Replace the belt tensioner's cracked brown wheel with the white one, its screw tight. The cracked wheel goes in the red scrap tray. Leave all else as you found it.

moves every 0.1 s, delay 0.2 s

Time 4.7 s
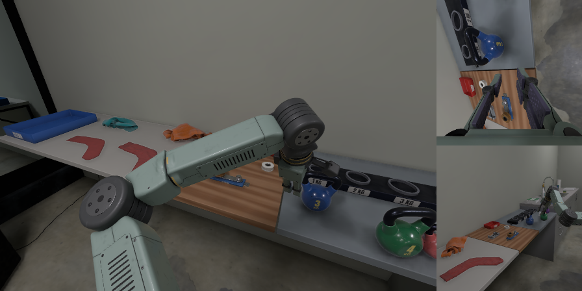C528 R548586355529587541450550429030e449569317

B506502502
B516506506
B528510511
B538513514
B546516517
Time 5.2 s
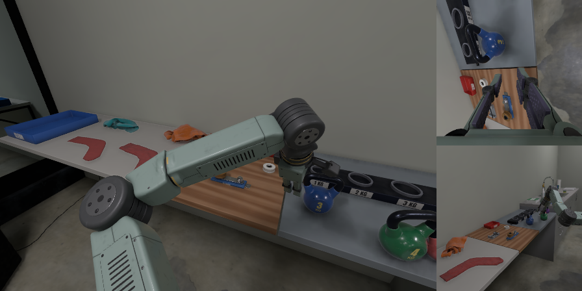C527 R548586355529587541450550429030e448569319

B552518520
B557520522
B561522523
B563522523
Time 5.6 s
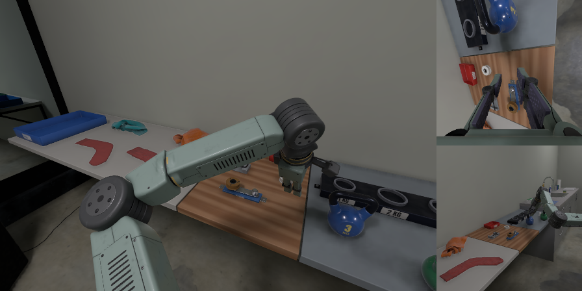C528 R548586355529587541450550429030e447569320

B560521523
B557521522
B552519520
B545516517
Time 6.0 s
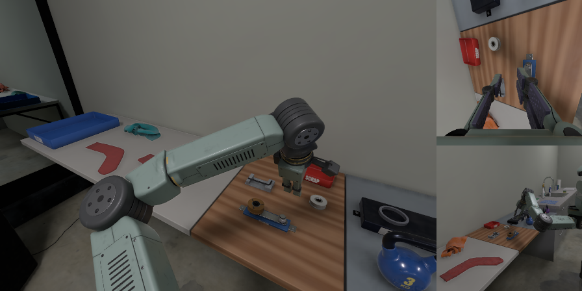C528 R548586355529587541450550429030e447569320

B538513514
B529510511
B518506507
B508503503
